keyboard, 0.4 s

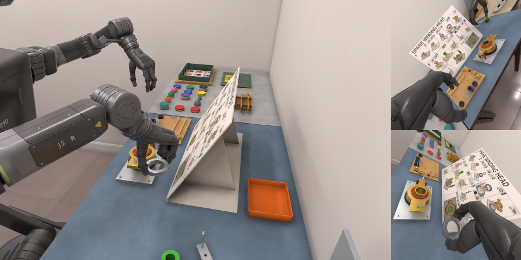R -82 407 536, 0 100 -1, 65 0 76, 54, tips 15 11 125, 23 80 126, 7 80 125, -10 43 56, -22 42 51. L -192 371 975, 0 100 0, -82 0 57, 61, tips 15 -9 124, 24 -85 126, 6 -85 125, -10 -40 66, -21 -40 59. Base. Camera 533, 2 50 87, 100 -3 0

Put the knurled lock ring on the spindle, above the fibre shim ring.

R> a32 f4 w72 q3 x15
